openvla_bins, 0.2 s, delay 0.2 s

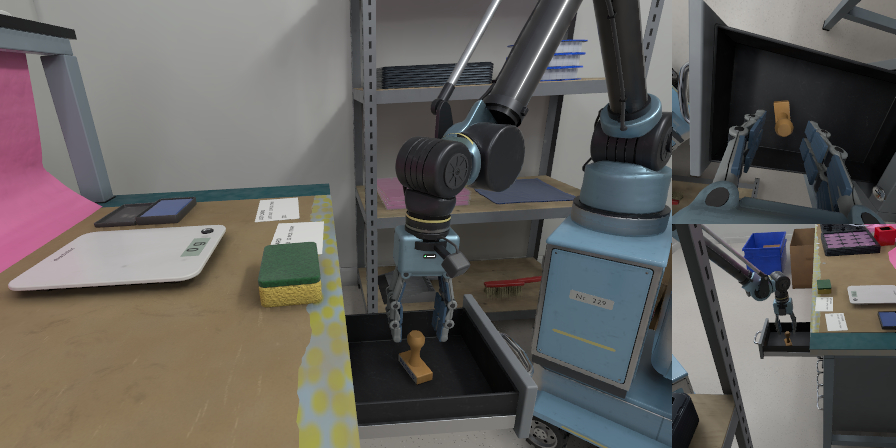R 131 158 604, -1 94 34, -100 0 -3, 59. Camera 981, -4 -93 -36

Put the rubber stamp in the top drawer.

132 102 118 128 128 128 168
